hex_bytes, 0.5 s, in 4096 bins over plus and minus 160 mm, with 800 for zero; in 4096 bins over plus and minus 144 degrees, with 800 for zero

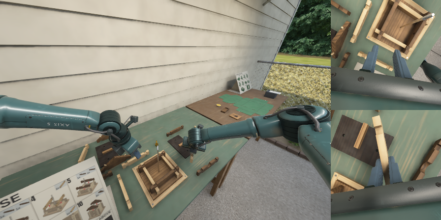R 159 509 445, 15 87 47, 96 -1 -29, 13. L -131 399 321, 18 96 23, 80 0 -61, 32. Base. Head -7 30. Camera 602, 0 50 87, 100 0 0

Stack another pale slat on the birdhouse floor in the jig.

5FE3A947B91580562EFFB6AE1E75C885083E717B5D800800800800800
